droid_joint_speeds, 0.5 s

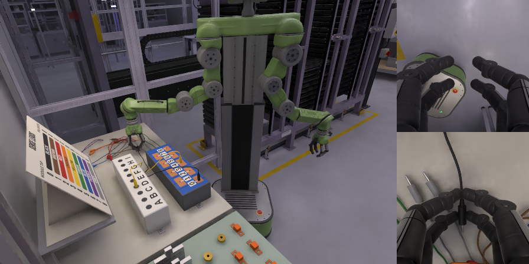R joints 76 -4 60 42 51 -122 35, 225 -626 857, 14 5 -99, 37 -93 1, 0, tips 18 -7 146, 18 5 146, -18 11 147, -18 -13 147. L joints 105 -28 49 53 154 88 -103, 3 489 670, 0 1 -100, 89 47 0, 24, tips 18 20 146, 18 -20 147, -18 -20 147, -18 20 147. Torso joints 745. Base. Camera 1338 -123 1586, -87 -11 -49, -9 99 -6

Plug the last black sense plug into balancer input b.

[0.00, 0.03, -0.02, -0.01, 0.01, -0.01, -0.04, 1.00, 0.000, 0.000, 0.000, 0.000, 0.000, 0.000, 0.000, 0.000, 0.000, 0.000, 0.000, 0.000, 0.00, 0.00, 0.00, 0.00, 0.00, 0.00, 0.00, 0.81, 0.000, 0.000, 0.000, 0.000, 0.000, 0.000, 0.000, 0.000, 0.000, 0.000, 0.000, 0.000, 0.000, 0.000, 0.000, 0.000]
